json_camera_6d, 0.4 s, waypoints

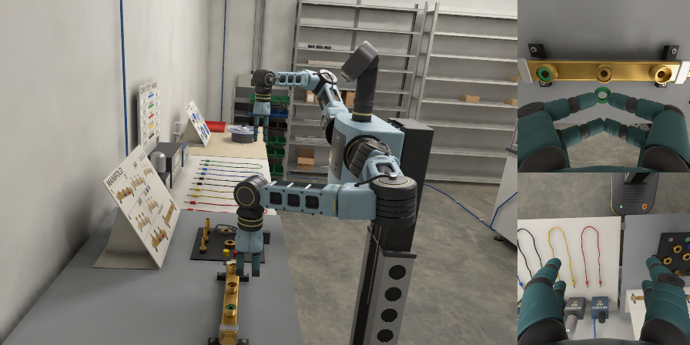R 6 -150 1606, -6 95 30, 0 30 -95, 112, tips 19 -66 131, 19 66 131, -19 66 131, -19 -66 131. L -29 254 990, -6 95 31, -2 -31 95, 11, tips 19 12 108, 19 -15 108, -19 -6 107, -19 6 107. Base. Camera 639, 7 -95 -30
{"right": {"position": [0.006, -0.150, 1.606], "rotation": [0.998, 0.061, 0.021, 0.001, 0.301, -0.954], "gripper": 0.112, "thumb": [0.019, -0.066, 0.131], "index": [0.019, 0.066, 0.131], "middle": [-0.019, 0.066, 0.131], "ring": [-0.019, -0.066, 0.131]}, "left": {"position": [-0.029, 0.254, 0.990], "rotation": [-0.998, -0.054, -0.042, -0.023, -0.307, 0.951], "gripper": 0.011, "thumb": [0.019, 0.012, 0.108], "index": [0.019, -0.015, 0.108], "middle": [-0.019, -0.006, 0.107], "ring": [-0.019, 0.006, 0.107]}, "base": [0.000, 0.000, 0.000]}

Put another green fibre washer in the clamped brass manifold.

{"right": {"position": [0.006, -0.150, 1.606], "rotation": [0.998, 0.061, 0.021, 0.001, 0.301, -0.954], "gripper": 0.112, "thumb": [0.019, -0.066, 0.131], "index": [0.019, 0.066, 0.131], "middle": [-0.019, 0.066, 0.131], "ring": [-0.019, -0.066, 0.131]}, "left": {"position": [-0.034, 0.258, 0.993], "rotation": [-0.998, -0.055, -0.042, -0.024, -0.304, 0.952], "gripper": 0.000, "thumb": [0.019, 0.007, 0.106], "index": [0.019, -0.009, 0.104], "middle": [-0.019, -0.002, 0.104], "ring": [-0.019, 0.003, 0.104]}, "base": [0.000, 0.000, 0.000]}
